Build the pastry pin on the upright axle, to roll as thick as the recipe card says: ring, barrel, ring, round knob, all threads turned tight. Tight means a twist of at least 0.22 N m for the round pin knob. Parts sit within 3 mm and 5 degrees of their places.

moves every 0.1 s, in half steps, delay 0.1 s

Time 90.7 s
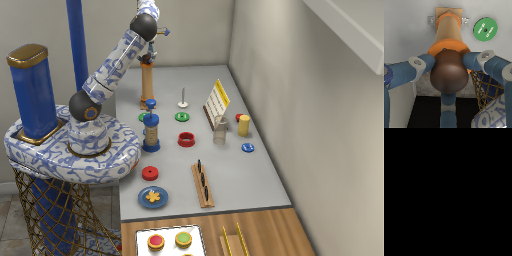C535 R460725699500600500463500407034t500476646i523512646m479513646e465655618

R500498500500604500500t500527485i465482476m532480477
R500498500502606500500i465482477
R498498498500608500500i466482477m532480478
R498498498500606500500t500526486
R500498500500606500500
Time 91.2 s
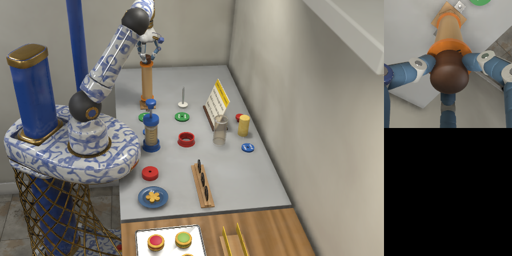C535 R460725699500600500402500479033t500477645i522513645m479512645e458650619

R500498500500606500500
R500498500500606500500
R498498500500606500500
R500498500500606500500
R500498500500606500500
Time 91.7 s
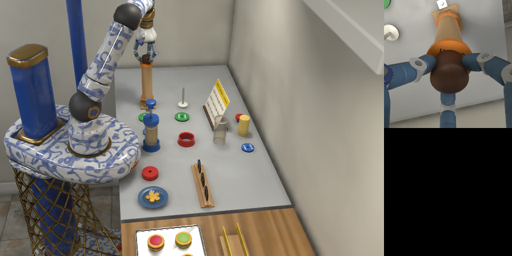C535 R460725699500600500430500571033t500477645i522513645m479512645e451647620

R500498500502606500500
R500498500502608500500
R500498498500606500500
R498498500500606500500
R498498500500606500500
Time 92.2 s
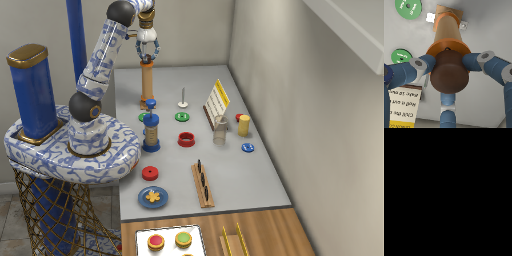C535 R460725699500600500523500597033t500477645i522513645m479512645e445645621

R500498500500606500500
R500498500500606500500
R500498500502606500500
R500498498502606498500
R500498498500606500500
